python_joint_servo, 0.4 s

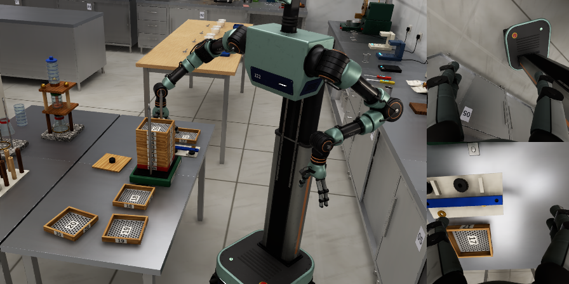R joints -36 66 70 82 -48 25, 219 -660 107, 0 0 -100, 64 -77 0, 126, tips 0 -91 135, 12 90 136, -12 90 136. L joints -59 23 137 12 -77 92, 123 280 163, 0 0 -100, -27 -96 0, 126, tips 0 75 145, 12 -74 147, -12 -74 147. Torso joints 846. Base. Camera 1368 1037 1085, -60 -66 -45, -75 66 4
right.servo_j([-0.624, 1.160, 1.213, 1.437, -0.846, 0.430])
right.gripper.move(0.126)
right.move_thumb(0.000, -0.091, 0.135)
right.move_index(0.012, 0.090, 0.136)
right.move_middle(-0.012, 0.090, 0.136)
left.servo_j([-1.024, 0.409, 2.400, 0.212, -1.344, 1.601])
left.gripper.move(0.126)
left.move_thumb(0.000, 0.075, 0.145)
left.move_index(0.012, -0.074, 0.147)
left.move_middle(-0.012, -0.074, 0.147)
torso.move(0.846)
base.move(0.000, 0.000, 0.000)

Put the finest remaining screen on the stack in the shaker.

right.servo_j([-0.899, 1.164, 1.177, 1.698, -0.612, 0.214])
right.move_index(0.012, 0.090, 0.135)
right.move_middle(-0.012, 0.090, 0.135)
